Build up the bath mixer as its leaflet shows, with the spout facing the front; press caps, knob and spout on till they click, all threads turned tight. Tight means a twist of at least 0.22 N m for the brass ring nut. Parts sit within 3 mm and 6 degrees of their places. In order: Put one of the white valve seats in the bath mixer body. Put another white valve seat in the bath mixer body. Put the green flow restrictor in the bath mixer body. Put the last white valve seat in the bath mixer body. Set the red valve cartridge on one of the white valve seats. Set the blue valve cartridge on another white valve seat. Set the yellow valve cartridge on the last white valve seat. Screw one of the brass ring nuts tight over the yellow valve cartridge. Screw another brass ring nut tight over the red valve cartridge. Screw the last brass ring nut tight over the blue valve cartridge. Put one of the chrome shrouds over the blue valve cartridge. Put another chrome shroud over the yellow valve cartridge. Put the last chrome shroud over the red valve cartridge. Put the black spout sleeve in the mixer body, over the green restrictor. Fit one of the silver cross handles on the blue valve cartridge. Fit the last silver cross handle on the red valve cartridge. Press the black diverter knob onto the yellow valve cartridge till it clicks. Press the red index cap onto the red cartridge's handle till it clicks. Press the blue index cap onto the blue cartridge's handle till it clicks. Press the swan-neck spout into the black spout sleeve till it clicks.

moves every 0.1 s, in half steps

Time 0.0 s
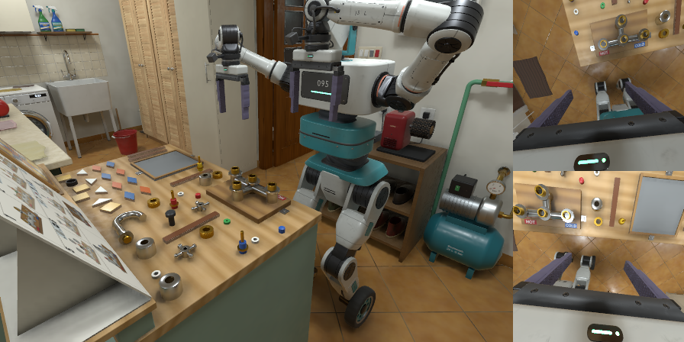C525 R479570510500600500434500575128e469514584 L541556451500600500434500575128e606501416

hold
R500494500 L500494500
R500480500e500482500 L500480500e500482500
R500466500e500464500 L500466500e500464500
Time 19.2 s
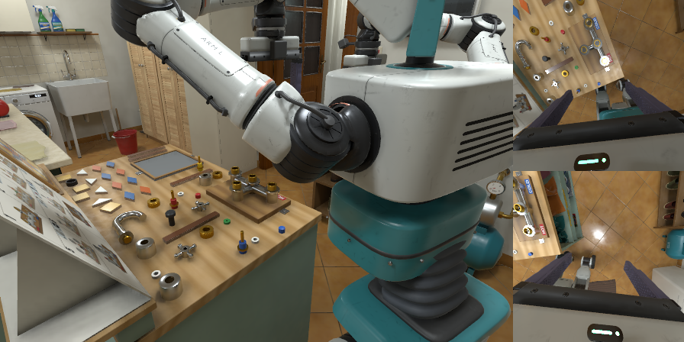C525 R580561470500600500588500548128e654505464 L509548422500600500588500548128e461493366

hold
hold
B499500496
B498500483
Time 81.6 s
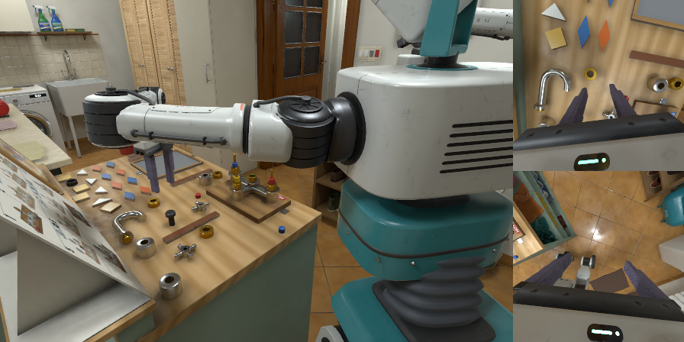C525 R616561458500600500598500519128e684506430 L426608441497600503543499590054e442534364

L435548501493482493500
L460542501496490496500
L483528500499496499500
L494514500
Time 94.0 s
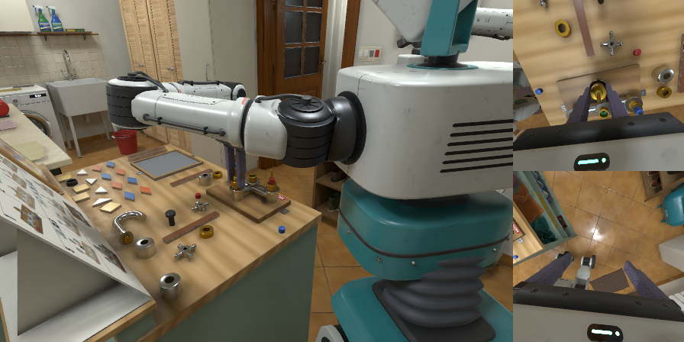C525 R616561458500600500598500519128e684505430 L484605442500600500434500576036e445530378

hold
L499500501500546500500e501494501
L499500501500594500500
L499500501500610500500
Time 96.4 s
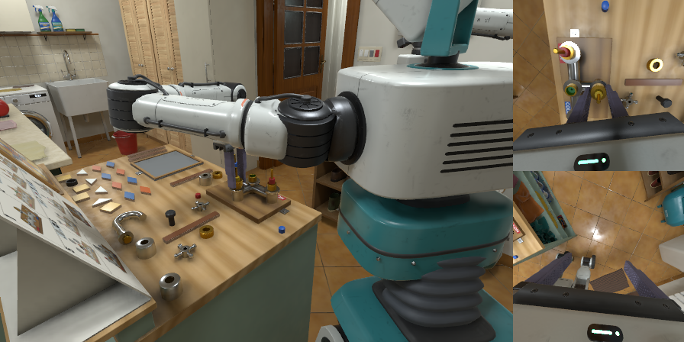C525 R616561458500600500598500519128e684505430 L485606442500600500441500419036e445531378

L496500502501610501500
L496500502500610500500
L497500503500610500500
L497500503501610499500e498498496
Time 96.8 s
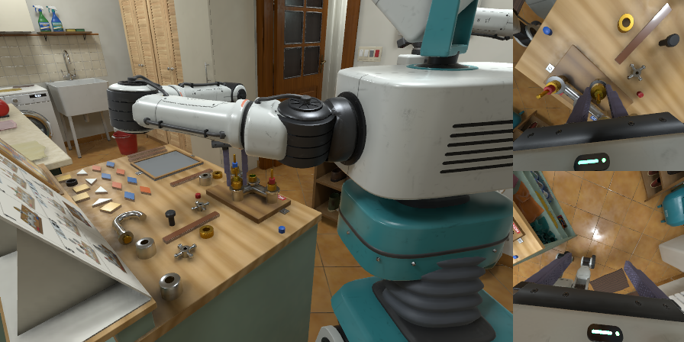C525 R616561458500600500598500519128e684506430 L485606442500600499400500500036e445532379

L497500503501602499510
L497500503501564499500
hold
hold
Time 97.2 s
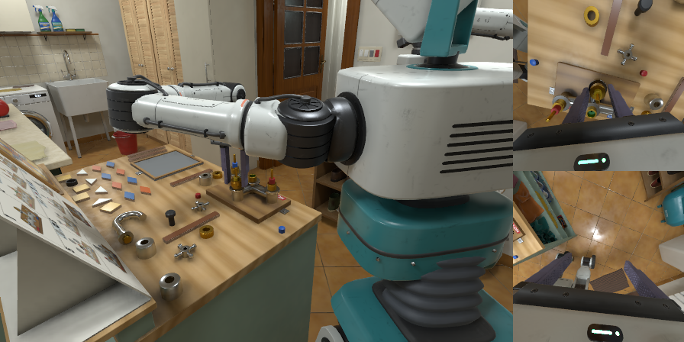C525 R616561458500600500598500519128e684506430 L484606442500600500407500537046e445531378

L500500500500492500500
L501500499500454500500
L501500499500412500500e501494501
L500500500500394500500
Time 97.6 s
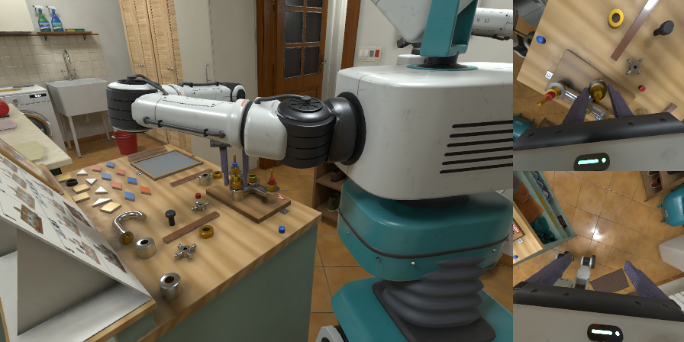C525 R616561458500600500598500519128e684506430 L484606442500600500400500494046e445531378

L501500501500392500500
L501502499500390500500
L500500500500390500500e500498500
L500500500500392500500
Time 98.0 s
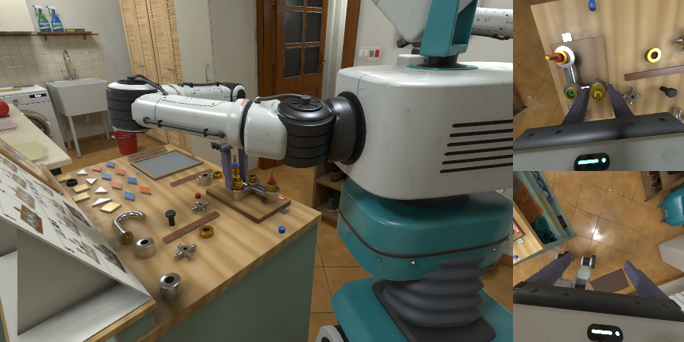C525 R616561458500600500598500519128e684505430 L484606442500600500437500422046e445531378

L500500500500392500500
L500500500500390500500e501496501
L500500500500390500500
L500498500500392500500
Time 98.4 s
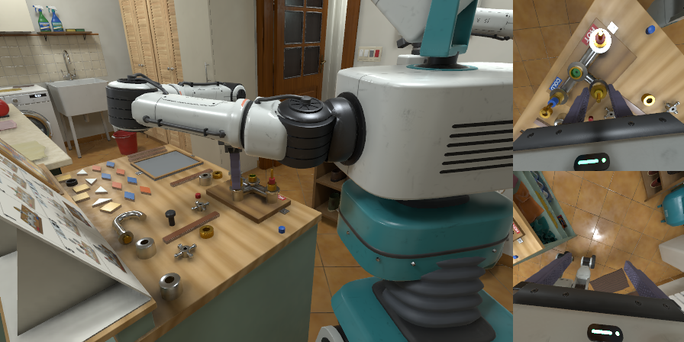C525 R616561458500600500598500519128e684506430 L484606442500600500514500401046e445531378

L499500499500392500500
L500500500500390500500e500496500
L500500500499390499500
L500500500499390499500
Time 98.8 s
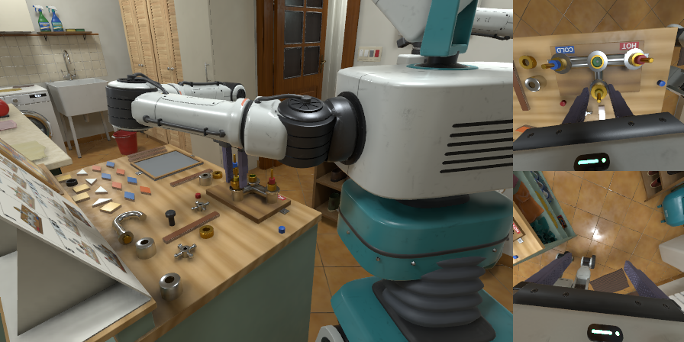C525 R616561458500600500598500519128e684505430 L484606442500600500583500444046e445530378

L500502500500390500500e501494501
L500500500500392500500
L500498500500392500500
L500500500500390500500
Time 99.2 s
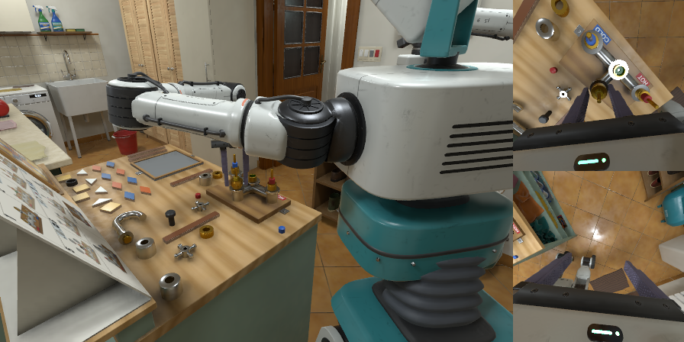C525 R616561458500600500598500519128e684506430 L484606442500600500597500523046e445530378

L500500500500390500500e500496500
L500500500500392500500
L500500500500392500500
L500502500500390500500
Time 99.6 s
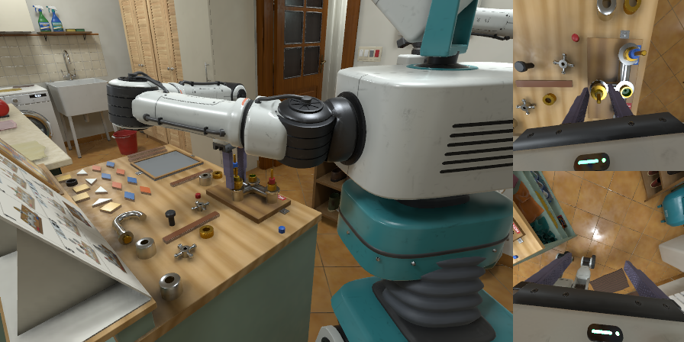C525 R616561458500600500598500519128e684505430 L484606442500600500549500587046e445530379

L500500500501390499500e500494497
L500498500501390499500
L500498500500390500500
L500500500500392500500
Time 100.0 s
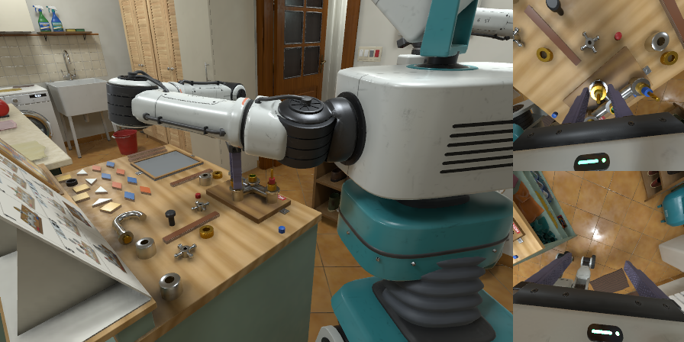C525 R616561458500600500598500519128e684506430 L484606442500600500469500595046e445529378

L501502501500400500500e500496500
L501502499500436500500
hold
hold
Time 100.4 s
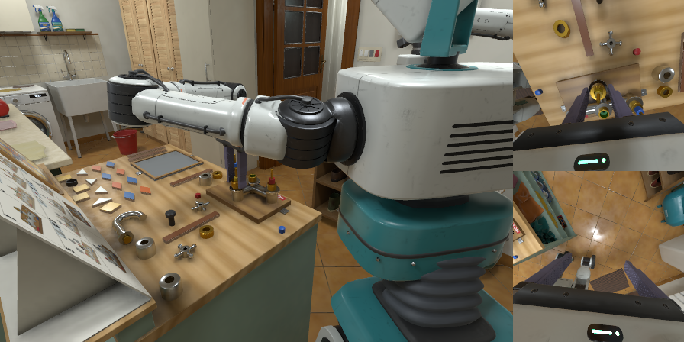C525 R616561458500600500598500519128e684506430 L484606442500600500435500576046e445529379

L499500501500500500479
hold
L500500500
hold
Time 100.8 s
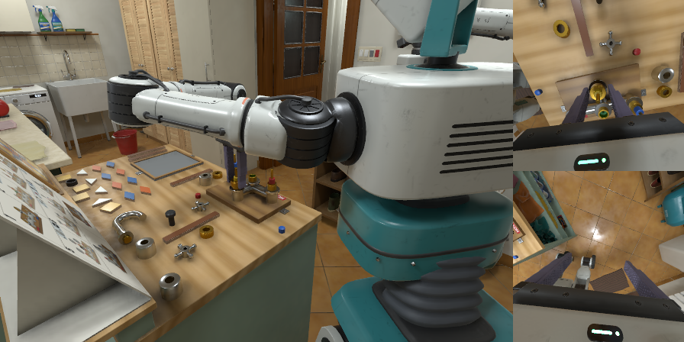C525 R616561458500600500598500519128e684506430 L484606442500600500435500576046e445529379

hold
hold
hold
hold
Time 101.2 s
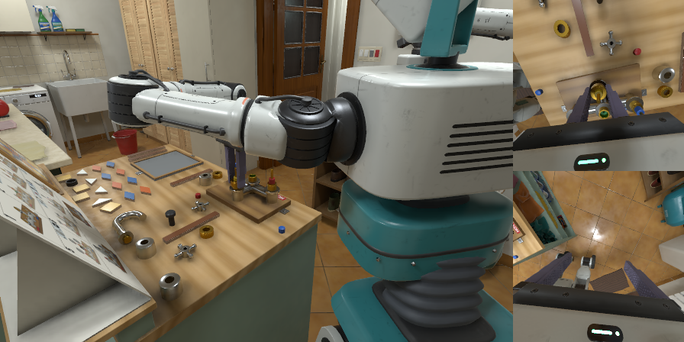C525 R616561458500600500598500519128e684506430 L484606442500600499435500576036e445529379

L499500501501546499500
L499500501501592499500
L499500501500608500500e500498500
L499500501501610501500
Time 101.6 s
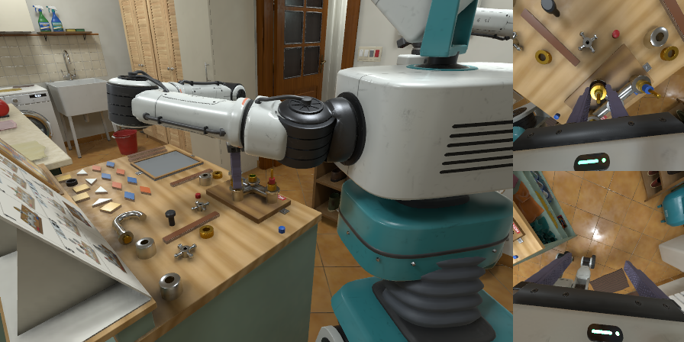C525 R616561458500600500598500519128e684506430 L484606442500600500484500599036e445529378

L499500501501610501500
L499500501500610500500
L499500501500610500500e500498500
L499500501500610500500
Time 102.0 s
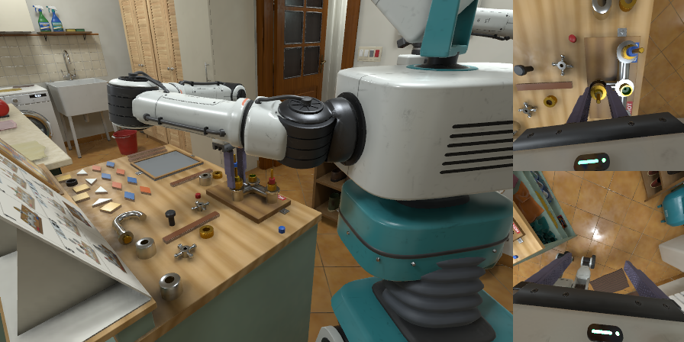C525 R616561458500600500598500519128e684506430 L484606442500600499562500578036e445530379

L497500500500608500500
L497500500500608500500
L497500500500610500500e500498500
L497500500501610499500
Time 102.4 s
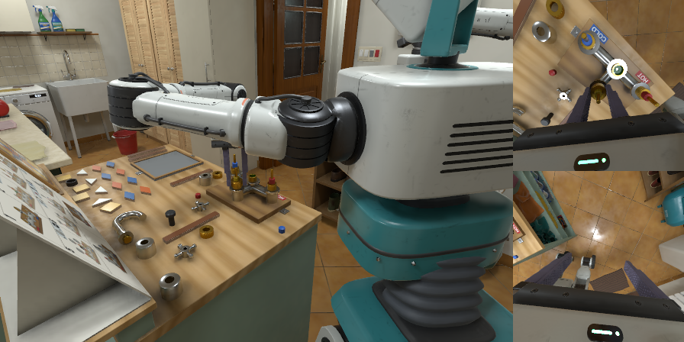C525 R616561458500600500598500519128e684505430 L485606442500600500600500497036e445530379

L497500500501610499500
L497500500500608500500e498498496
L497500500500608500500
L497500500500610500500
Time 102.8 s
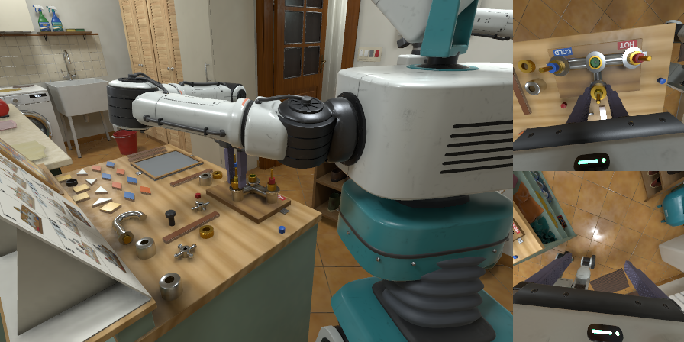C525 R616561458500600500598500519128e684506430 L485606442500600500566500424036e445530378

L497500500500610500500
L497500500500610500500e500500500
L497500500500608500500
L497500500500608500500
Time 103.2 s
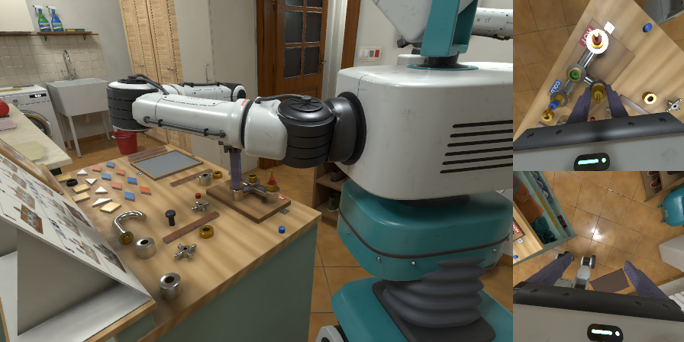C525 R616561458500600500598500519128e684505430 L485606442500600500499500400036e445531378

L497500500500610500500e500500500
L497500500501610501500
L497500500501610501500
L497500500500610500500e501496501
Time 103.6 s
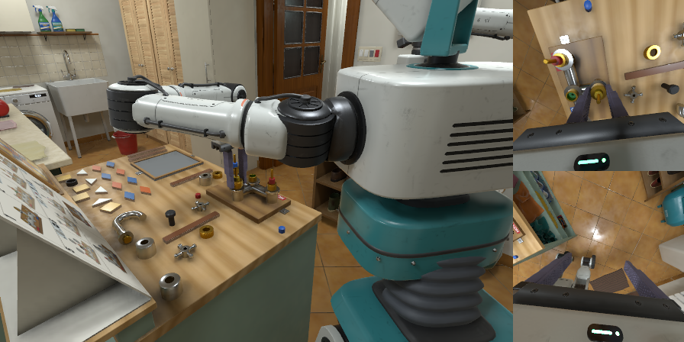C525 R616561458500600500598500519128e684505430 L485606442500600500419500441036e445531378

L497500500500608500500
L497500500500608500500
L499500501500610500500
L499500501500602500510e500498500
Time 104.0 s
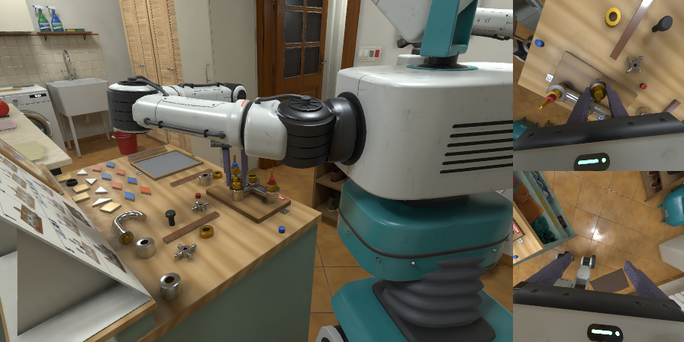C525 R616561458500600500598500519128e684506430 L485606442500600500402500519036e445532378

L499500501500564500500
hold
hold
hold
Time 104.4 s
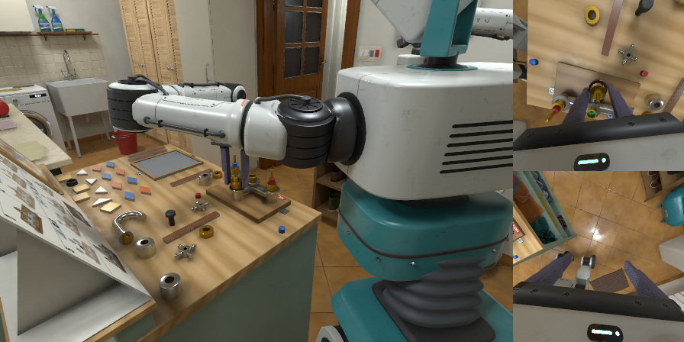C525 R616561458500600500598500519128e684506430 L484606442500600500407500537046e445531379

L500500500500500500500
L500500500500492500500
L500500500500454500500
L500500500500414500500
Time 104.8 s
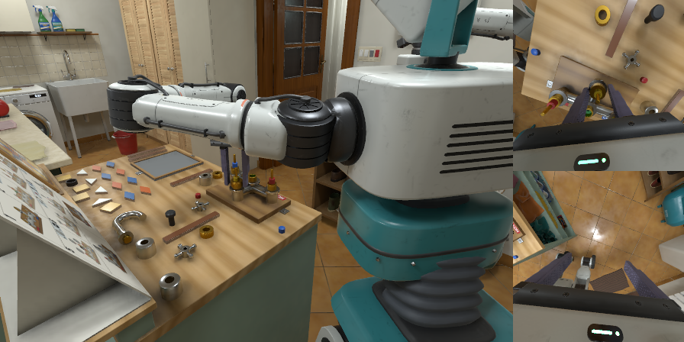C525 R616561458500600500598500519128e684506430 L484606442500600500401500514046e445531379

L500500500500394500500e500496500
L500500500500390500500
L500500500500390500500
L500500500500392500500
